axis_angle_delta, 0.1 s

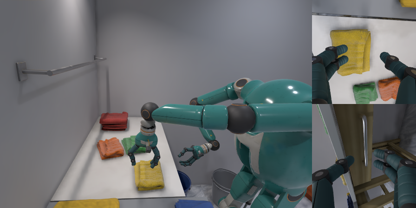R 374 -201 727, 93 16 -33, -33 0 -94, 36, tips 0 -27 145, 12 26 147, -12 26 147. L 631 78 907, 7 -6 -100, 100 0 7, 61, tips 0 39 145, 12 -38 146, -12 -38 147. Base. Camera 676 698 1356, -13 -95 -29, -99 11 6

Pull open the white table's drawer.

right position: 0.9 0.1 -1.4; rotation: -0.06 -1.00 0.01 3.8; gripper: 3.6; thumb: 0.0 0.0 0.0; index: 0.0 0.0 0.0; middle: 0.0 0.0 0.0
left position: 0.0 0.0 0.0; gripper: 6.1; thumb: 0.0 0.0 0.0; index: 0.0 -0.1 0.0; middle: 0.0 0.0 0.0
base: 0.0 0.0 0.0
